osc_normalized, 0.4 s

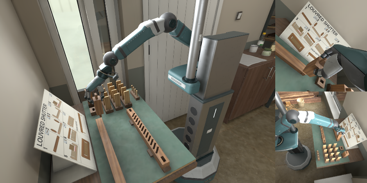R 43 717 198, 1 0 -100, -1 100 0, 32, tips 15 23 124, 21 70 125, 4 71 125. Base. Camera -645 757 649, 78 -32 -53, -41 -91 -5

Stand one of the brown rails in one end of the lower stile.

[-0.002, -0.489, -0.010, -0.009, 0.002, 0.016, 0.63, 0.000, 0.000, 0.000, 0.000, 0.000, 0.000, 0.000, 0.000, 0.000, 0.000, 0.000, 0.000]
